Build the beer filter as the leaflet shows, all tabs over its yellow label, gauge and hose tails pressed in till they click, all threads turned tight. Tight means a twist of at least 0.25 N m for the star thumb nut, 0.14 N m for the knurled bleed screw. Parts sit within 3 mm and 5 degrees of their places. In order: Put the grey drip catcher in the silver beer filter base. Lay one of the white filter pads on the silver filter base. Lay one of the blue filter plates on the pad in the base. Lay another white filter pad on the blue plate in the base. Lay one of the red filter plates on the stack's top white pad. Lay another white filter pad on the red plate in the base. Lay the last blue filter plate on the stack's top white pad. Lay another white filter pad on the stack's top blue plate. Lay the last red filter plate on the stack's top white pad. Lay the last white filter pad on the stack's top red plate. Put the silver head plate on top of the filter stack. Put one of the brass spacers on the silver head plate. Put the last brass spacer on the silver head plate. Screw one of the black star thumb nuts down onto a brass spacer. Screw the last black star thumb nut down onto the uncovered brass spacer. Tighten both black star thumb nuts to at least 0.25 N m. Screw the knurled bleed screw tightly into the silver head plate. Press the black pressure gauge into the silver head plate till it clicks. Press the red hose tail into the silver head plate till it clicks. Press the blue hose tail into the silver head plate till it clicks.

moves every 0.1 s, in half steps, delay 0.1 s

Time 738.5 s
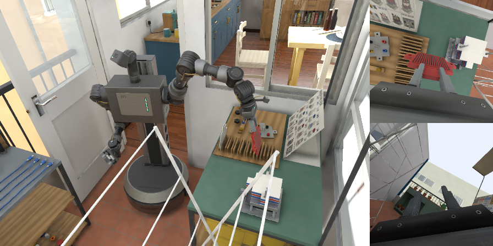C537 R359789545508444417438432540050e359793662 L576706501535593487464500407036e493635544

L473500452486500464500
L473498454485500465500
L472498456485500465500
L471498455486500464500
L470498452486500464500
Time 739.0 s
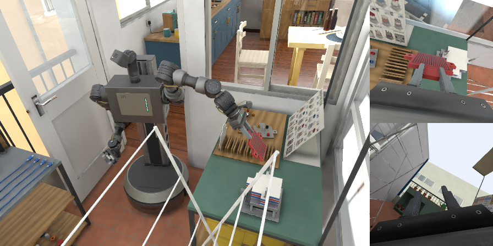C537 R359789545508444417438432540050e359793662 L569706489563573476464500407036e468643533

L470498452486500464500
L471496455486500464500
L471496455486500464500e429564472
L476502451486500464500
L485510448485500465500
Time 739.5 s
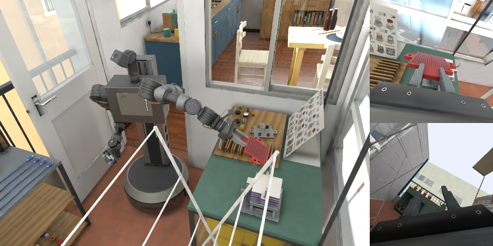C537 R359789545508444417438432540050e359793662 L561706476584545468464500407036e447660525

L500526441484500464500
L514540434485500462500
L527554431486500464500
L533558433487500466500
L531552446490500473500e539610466
